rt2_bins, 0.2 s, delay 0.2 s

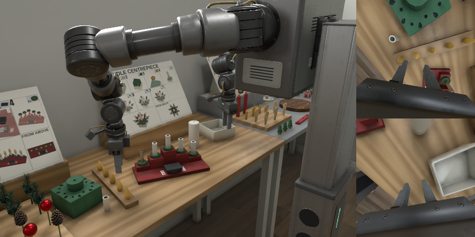R 379 -180 892, 0 0 -100, 88 -47 0, 32. L 445 395 900, 0 0 -100, 75 -66 0, 42. Base. Camera -339 942 1432, 63 -69 -36, -74 -67 -2

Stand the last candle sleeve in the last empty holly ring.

0 128 128 128 128 128 128 181 119 150 118 129 127 121 158 128 128 128
